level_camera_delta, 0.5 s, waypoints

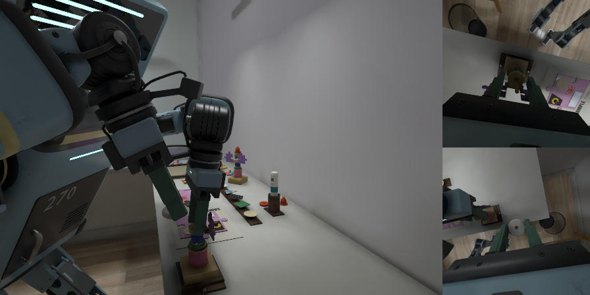R -67 131 319, 35 93 11, 29 0 -96, 35. L -57 236 469, -16 99 -5, -30 0 95, 46. Base. Camera 359, 0 17 99, 100 2 0

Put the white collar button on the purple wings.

R500500500500500500496 L497424526500498500500 B500500500
